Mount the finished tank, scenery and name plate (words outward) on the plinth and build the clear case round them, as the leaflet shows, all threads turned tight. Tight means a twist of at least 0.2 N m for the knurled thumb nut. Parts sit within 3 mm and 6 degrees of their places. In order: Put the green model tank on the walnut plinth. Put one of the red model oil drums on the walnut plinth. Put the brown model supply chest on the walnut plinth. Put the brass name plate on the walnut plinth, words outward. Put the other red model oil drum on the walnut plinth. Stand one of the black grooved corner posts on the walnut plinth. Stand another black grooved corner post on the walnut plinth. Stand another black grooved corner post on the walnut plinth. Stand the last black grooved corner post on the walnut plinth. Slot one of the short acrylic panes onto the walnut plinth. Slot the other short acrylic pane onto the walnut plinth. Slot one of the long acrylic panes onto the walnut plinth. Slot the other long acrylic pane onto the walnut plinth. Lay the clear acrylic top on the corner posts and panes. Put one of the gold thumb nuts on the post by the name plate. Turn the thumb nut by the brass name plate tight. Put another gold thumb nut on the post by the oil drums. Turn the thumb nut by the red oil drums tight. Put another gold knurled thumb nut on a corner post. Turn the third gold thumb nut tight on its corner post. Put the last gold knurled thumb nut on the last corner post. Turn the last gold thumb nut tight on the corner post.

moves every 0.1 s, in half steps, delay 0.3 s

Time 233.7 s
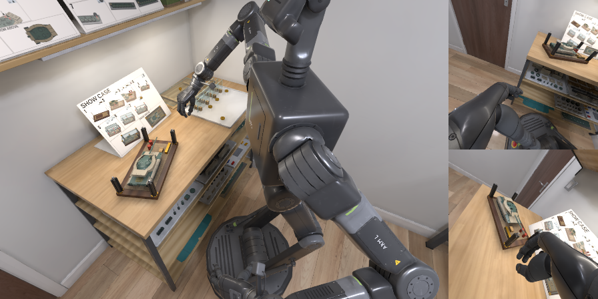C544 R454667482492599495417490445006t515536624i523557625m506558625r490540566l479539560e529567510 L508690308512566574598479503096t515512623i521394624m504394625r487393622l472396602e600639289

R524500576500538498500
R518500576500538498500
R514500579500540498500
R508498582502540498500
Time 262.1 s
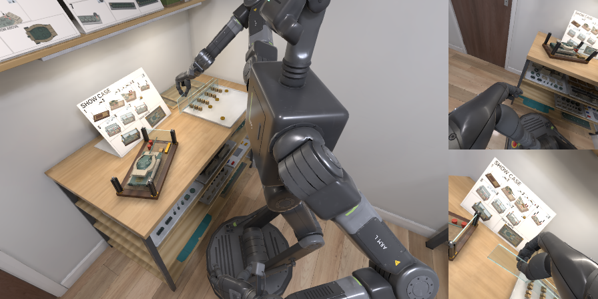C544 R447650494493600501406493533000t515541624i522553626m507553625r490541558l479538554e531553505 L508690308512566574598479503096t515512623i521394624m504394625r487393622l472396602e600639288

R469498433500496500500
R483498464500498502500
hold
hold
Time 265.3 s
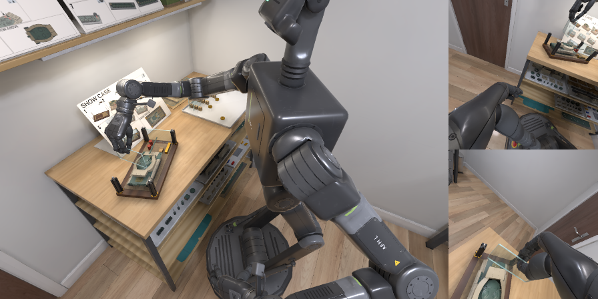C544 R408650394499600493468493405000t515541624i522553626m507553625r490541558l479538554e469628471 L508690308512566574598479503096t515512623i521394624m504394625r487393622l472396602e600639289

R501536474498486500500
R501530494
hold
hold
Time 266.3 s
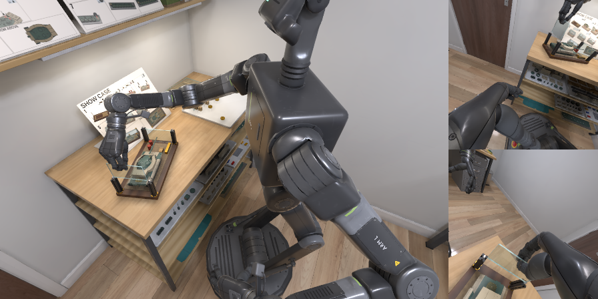C544 R409655380501600492492492401000t515541624i522553626m507553625r490541558l479538554e463630458 L508690307512566574598479503096t515512623i521394624m504394625r487393622l472396602e600639289

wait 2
R500504502498498500500
R501508504496498499500
R501508504
R499502504498500500500
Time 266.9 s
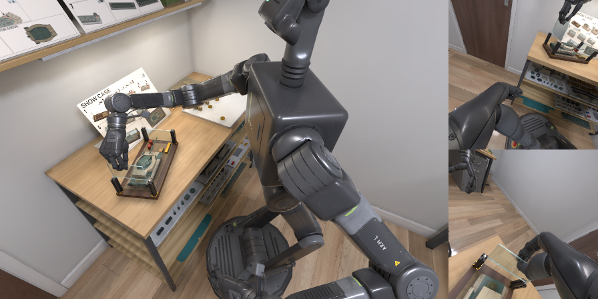C544 R409655381500600492492492401000t515541624i522553626m507553625r490541558l479538554e463630458 L508690307512566574598479503096t515512623i521394624m504394625r487393622l472396602e600639289

hold
hold
hold
R500498500
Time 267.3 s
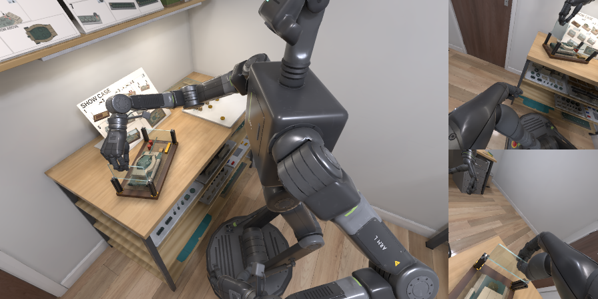C544 R410657381501599490492490401000t515541624i522553626m507553625r490541558l479538554e464631458 L508690307512566574598479503096t515512623i521394624m504394625r487393622l472396602e600639289

hold
R500500500
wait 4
R500502500
R500506502498500500500
R498508502
R498508502
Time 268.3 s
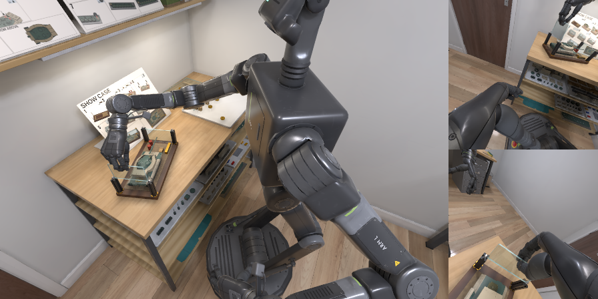C544 R410657381501599490492490401000t515541624i522553626m507553625r490541558l479538554e464631458 L508690307512566574598479503096t515512623i521394624m504394625r487393622l472396602e600639289

R498510500
R500510500
R500510502
R500508502
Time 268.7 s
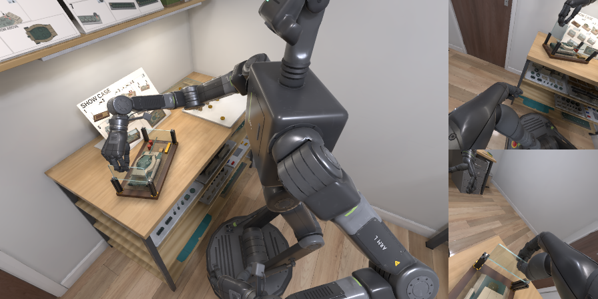C544 R410659381501599489492489401000t515541624i522553626m507553625r490541558l479538554e465632458 L508690307512566574598479503096t515512623i521394624m504394625r487393622l472396602e600639289

hold
hold
hold
R498520500500498498500
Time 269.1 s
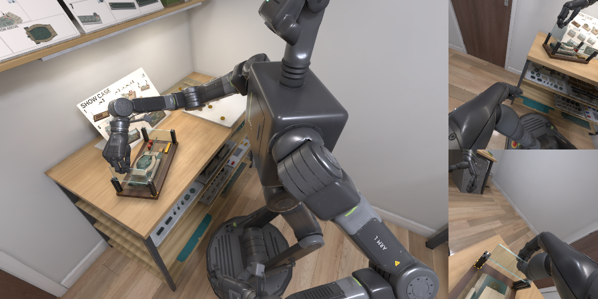C544 R410660381501599489492489401000t515541624i522553626m507553625r490541558l479538554e465633458 L508690307512566574598479503096t515512623i521394624m504394625r487393622l472396602e600639289

R498542500
R500554500
R500552500
R500552502
R498550502
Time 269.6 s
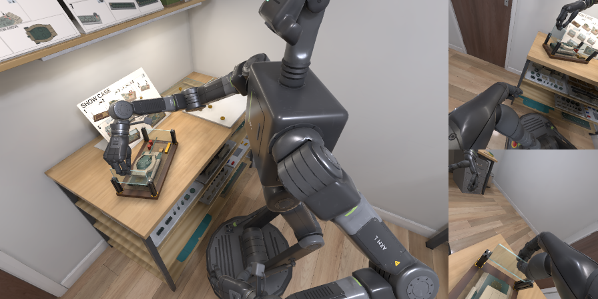C544 R410666381502599489493489401000t515541624i522553626m507553625r490541558l479538554e466635457 L508690307512566574598479503096t515512623i521394624m504394625r487393622l472396602e600639289

R500534502
hold
R500500500
hold
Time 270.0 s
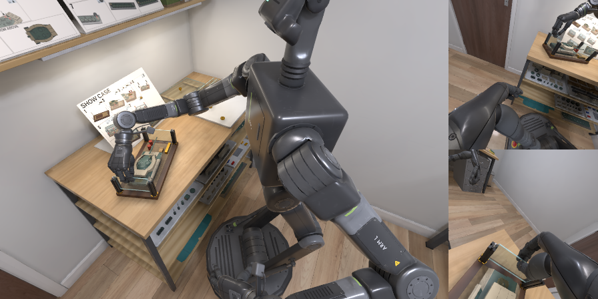C544 R410676381502599489493489401000t515541624i522553626m507553625r490541558l479538554e468638456 L508690307512566574598479503096t515512623i521394624m504394625r487393622l472396602e600639289

hold
R498500500
R498504500
R498506500
R500508502
R500508502
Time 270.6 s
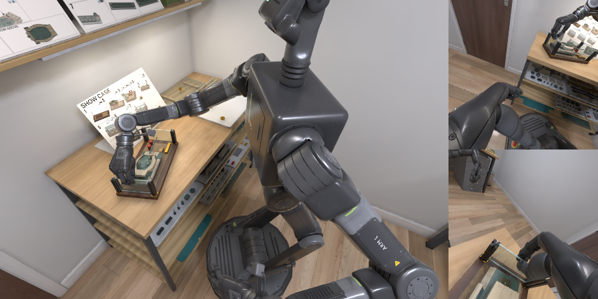C544 R410677381502599489493489401000t515541624i522553626m507553625r490541558l479538554e468638456 L508690307512566574598479503096t515512623i521394624m504394625r487393622l472396602e600639289

R498510502
R498508500
R500498502
R500498502
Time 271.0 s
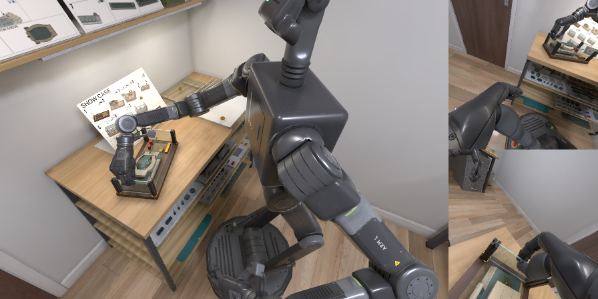C544 R410678381502599489493489401000t515541624i522553626m507553625r490541558l479538554e469639456 L508690307512566574598479503096t515512623i521394624m504394625r487393622l472396602e600639289

hold
R498500500
hold
hold
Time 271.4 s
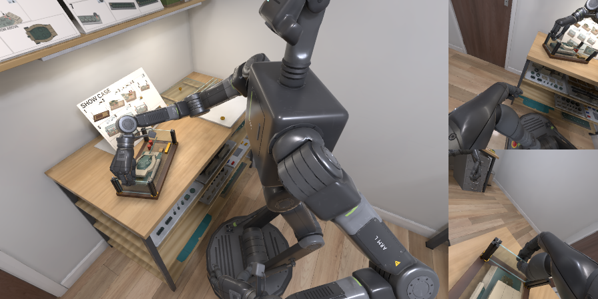C544 R410679381502599489493489401000t515541624i522553626m507553625r490541558l479538554e469639456 L508690307512566574598479503096t515512623i521394624m504394625r487393622l472396602e600639289

Rt503521491i498489496m499490495l500500501
Rt501510497i499495498m499495498
Rt500499500i500501500m499500500l501500500
Rm500501500l500500499
Rt500499500i500502500m500502500
Rt500499500i500502500m501502500
Rt500497500i500504500m500504500l501500500
Rt500493500i500506500m500506500r500500503l501500502
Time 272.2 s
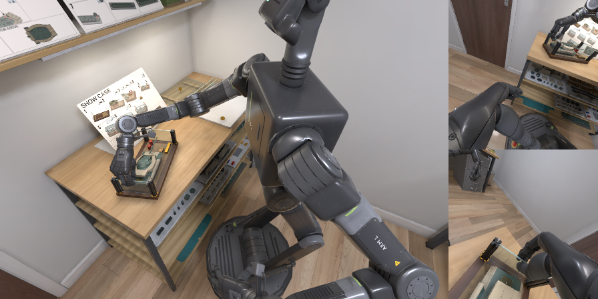C544 R410679381502599489493489401001t515539624i522555626m507555625r490541558l479538554e469639456 L508690307512566574598479503096t515512623i521394624m504394625r487393622l472396602e600639289

Rt500495500i501504500r500499504l500501504
hold
Rt500499500r499501504l500500503
Rr500501504
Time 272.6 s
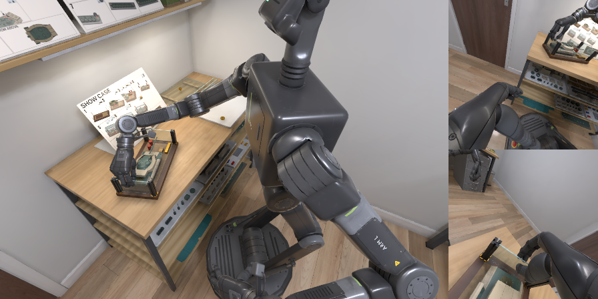C544 R410679381502599489493489401010t515534624i522560626m507560625r490540559l479538554e469639456 L508690307512566574598479503096t515512623i521394624m504394625r487393622l472396602e600639289

Rl500500502
Rr500500502
hold
hold
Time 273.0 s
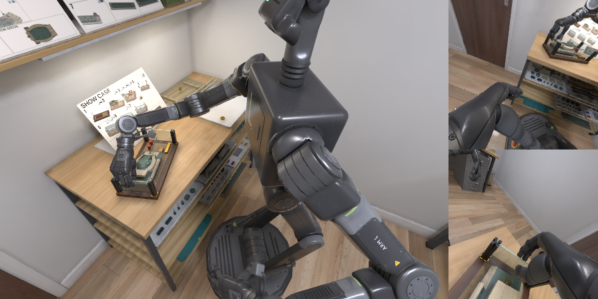C544 R410679381502599489493489401013t515533624i523561626m507562625r490541564l479538558e469639456 L508690307512566574598479503096t515512623i521394624m504394625r487393622l472396602e600639289

R498476500t500503500i500497499m500496500
R503454506500502500500t501505499i500496499m499497499l501500500
R517440526500510500500t500501500i500497500m500498500
R539446554500518498500t500504499i500498499m500498499
R556466578500526498500t501511497i499495498m500494498r500500498l500501498
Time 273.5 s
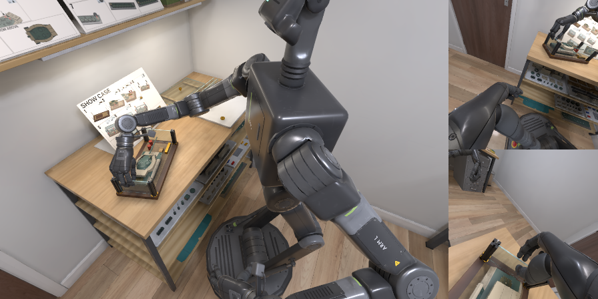C544 R410676381501599489493489401011t515534624i523559625m507560625r490541565l478539559e469639456 L508690307512566574598479503096t515512623i521394624m504394625r487393622l472396602e600639289

R566486590502530500500t500499500i500499500m500499500r500500501l500500501
R570498594502532500500t501504499i500497500m500498500r500500499l500500499
R572500594500532498500t499494502i501503501m500503501r500500502l500500501
R570500592500532498500m500502501
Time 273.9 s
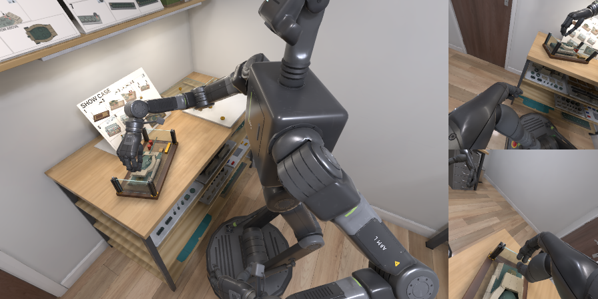C544 R418667392500599489479489403000t516542622i523555624m506555624r490541565l479539558e474637468 L508690307512566574598479503096t515512623i521394624m504394625r487393622l472396602e600639289

R568500594500532498500
R568500594500530498500
R568502592502530500500
R563502583502528500500
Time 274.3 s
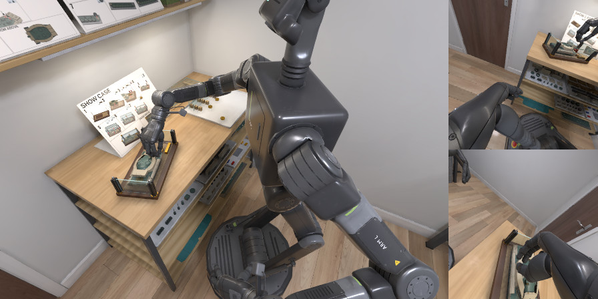C544 R432667411498599490458490410005t515537624i524557625m506557625r490541566l478539559e493634490 L508690308512566574598479503096t515512623i521394624m504394625r487393622l472396602e600639289

R556500576502526498500
R549500568502524498500
R546500563502524500500e498296512
R550500562500522500500e505330495
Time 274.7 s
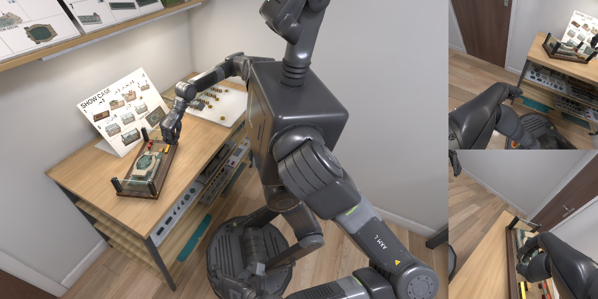C544 R447667431495599491438490422006t515536624i524558625m506558625r490541566l478539559e515607510 L508690308512566574598479503096t515512623i521394624m504394625r487393622l472396602e600639289

R551496568500522498500e535386492
R551498570500524498500e558430495
R551500570500524498500e572456497
R552502578500526498500e586468495
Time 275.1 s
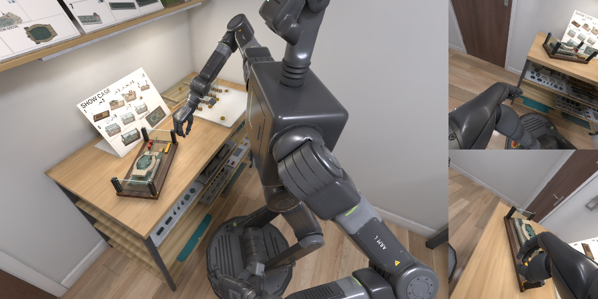C544 R456667443494600492428490431006t515536624i524558625m506558625r490541566l478539559e515579511 L508690308512566574598479503096t515512623i521394624m504394625r487393622l472396602e600639288

R548502595502532498500
R541502604502534498500
R532500609502534498500
R518500613500534498500
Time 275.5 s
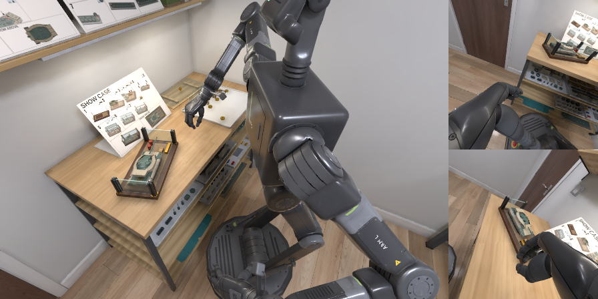C544 R466667458493600493417490445006t515536624i524558625m506558625r490541566l478539559e529568511 L508690308512566574598479503096t515512623i521394624m504394625r487393622l472396602e600639288

R507500616500534498500
R500500615502532500500
R496500615502532500500
R494498616502532500500
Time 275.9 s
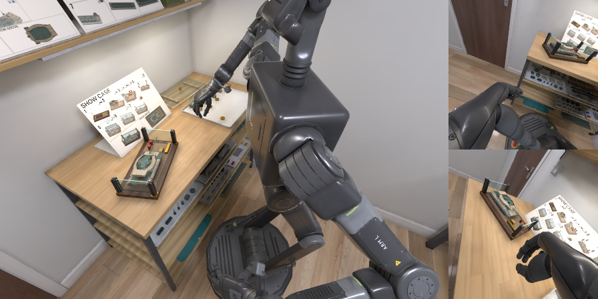C544 R472667484492600495405491469006t515536624i524558625m506558625r490541566l478539559e546563507 L508690308512566574598479503096t515512623i521394624m504394625r487393622l472396602e599639288

R495498618502532498500
R494498616502532498500
R494500614502532498500
R494498614502532500500
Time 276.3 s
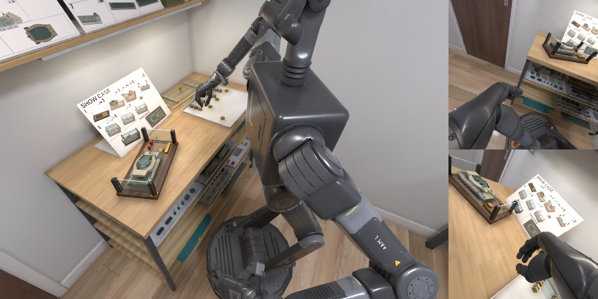C544 R472667504492600497401492488006t515536624i524558625m506558625r490541566l478539559e548562506 L508690308512566574598479503096t515512623i521394624m504394625r487393622l472396602e599639288

R494498614502532500500
R494496616502532500500
R494498616502532500500
R494498614502532500500e465520510
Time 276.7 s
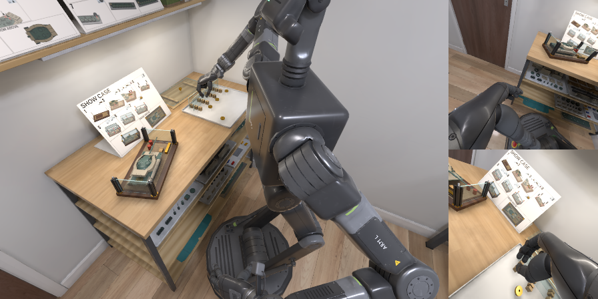C544 R471668528492600499401492510006t515536624i524558625m506558625r490541566l478539559e543562507 L508690308512566574598479503096t515512623i521394624m504394625r487393622l472396602e599639288

R494498614502534500500e459524511
R494506610502532500500e453532512
R493516604502530500500e451546514
R495534569502520500500e465552512
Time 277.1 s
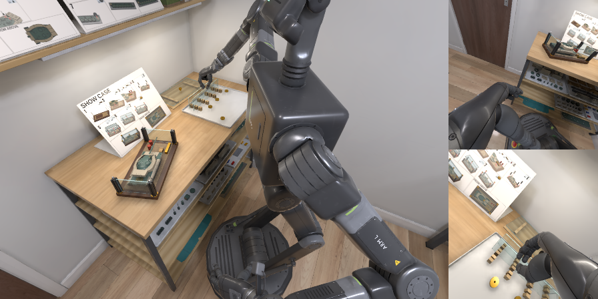C544 R470668552493600501405493532006t515536624i524558625m506558625r490541566l478539559e536564509 L508690308512566574598479503096t515512623i521394624m504394625r487393622l472396602e599639288

R496546533e483552510
R497538506
hold
R499500496
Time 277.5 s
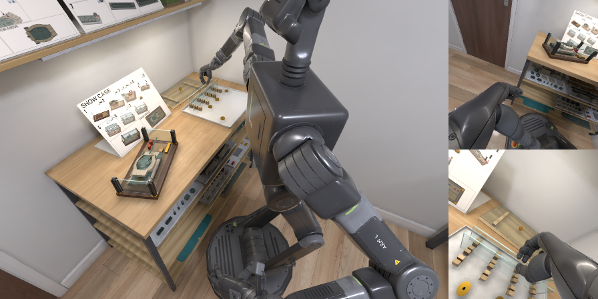C544 R469673569493600502412493547006t515536624i524558625m506558625r490541566l478539559e526572511 L508690308512566574598479503096t515512623i521394624m504394625r487393622l472396602e599639288

hold
hold
hold
hold
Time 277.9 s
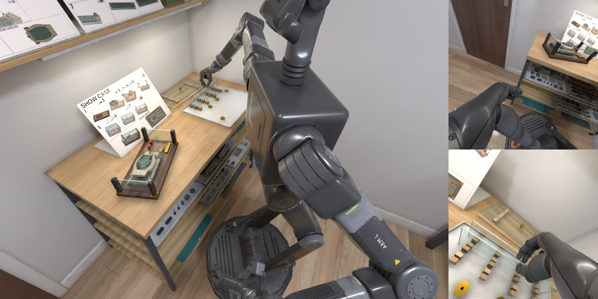C544 R469676570493600503412492547006t515536624i524558625m506558625r490541566l478539559e526577512 L508690308512566574598479503096t515512623i521394624m504394625r487393622l472396602e599639288

R498496496
R497496494
hold
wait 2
R496514501500502498500
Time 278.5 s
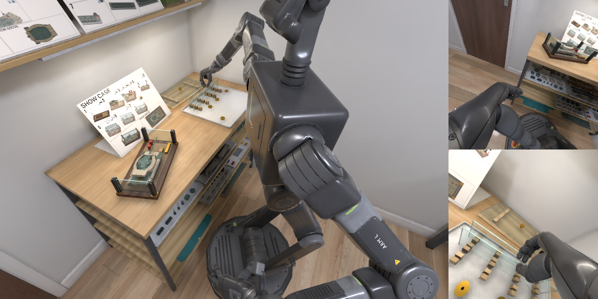C544 R469676569493600503412492547006t515536624i524558625m506558625r490541566l478539559e526576512 L508690308512566574598479503096t515512623i521394624m504394625r487393622l472396602e599639288

R494528501
R494534501
R496528501
R498516498
hold
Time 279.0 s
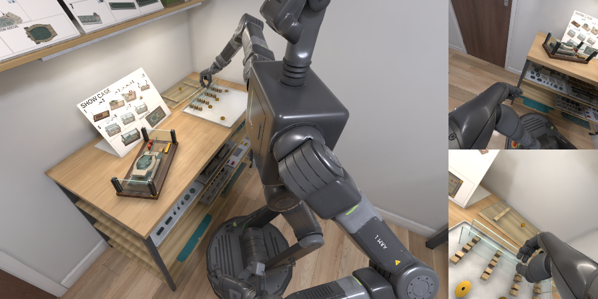C544 R469679569494600503413493548006t515536624i524558625m506558625r490541566l478539559e525579513 L508690308512566574598479503096t515512623i521394624m504394625r487393622l472396602e599639288

hold
Rt500504500i500496500m500496500
hold
Rt500504500i500496500m500496500
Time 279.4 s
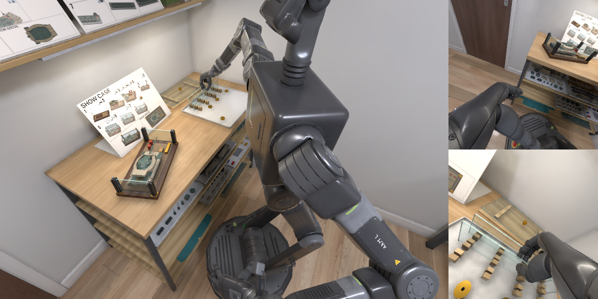C544 R469683570494600503413493548006t515536624i524558625m506556625r490541566l478539559e524582513 L508690308512566574598479503096t515512623i521394624m504394625r487393622l472396602e599639288

Rt500499500i500496500m500501500
R500498498t501506498i499498499m500498499r500500499
Rt502516494i498495497m499493496r500500497l501500498
Rt503525489i497491495m499489494
